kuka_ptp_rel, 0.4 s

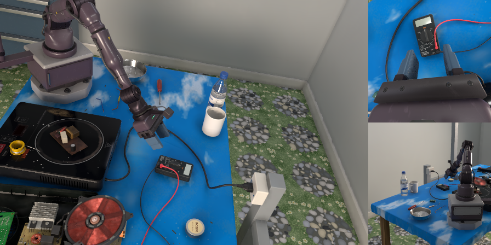R joints 12 52 16 87 -131 -12 100, 573 44 857, 56 31 -77, 49 -87 1, 50. Camera 1134 -547 1644, -48 59 -65, 67 73 17

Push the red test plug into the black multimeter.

END
